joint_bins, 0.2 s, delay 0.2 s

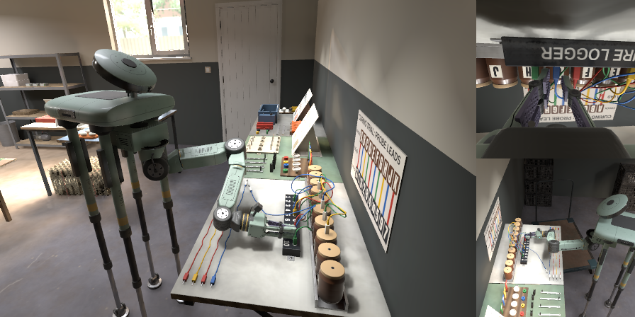R joints -43 98 111 118 -9 -94 65, 856 10 885, 90 41 -16, -42 91 -2, 20. Torso joints 601. Base. Camera 1137 -781 1501, -49 79 -38, 86 51 -3

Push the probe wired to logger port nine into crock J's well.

127 129 118 143 114 113 132 42 128 128 128 128
